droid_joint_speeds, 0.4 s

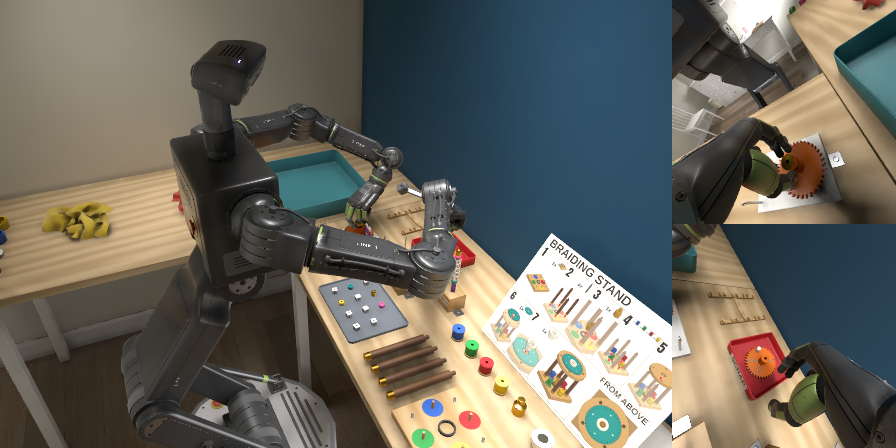R joints 75 33 -81 90 60 -58 30, 575 -77 136, 0 0 -100, 86 51 0, 40, tips 15 19 124, 23 74 126, 6 75 125, -10 40 66, -22 39 60. L joints 83 26 -106 64 -60 96 45, 456 179 67, -1 0 -100, 99 17 -1, 27, tips 15 -26 125, 23 -67 125, 6 -68 125, -10 -40 66, -21 -39 59. Torso joints 422. Base. Camera -183 -1013 983, 35 75 -57, 90 -43 -1

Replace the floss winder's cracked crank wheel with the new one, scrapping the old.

[0.00, 0.00, 0.00, 0.00, 0.00, 0.00, 0.00, 0.58, 0.000, 0.000, 0.000, 0.000, 0.000, 0.000, 0.000, 0.000, 0.000, 0.000, 0.000, 0.000, 0.000, 0.000, 0.000, -0.09, 0.56, 0.14, 0.48, 0.26, -0.94, 1.42, 0.72, 0.000, 0.000, 0.000, 0.000, 0.000, 0.000, 0.000, 0.000, 0.000, 0.000, 0.000, 0.000, 0.000, 0.000, 0.000, 0.000, 0.000, 0.000, 0.000]
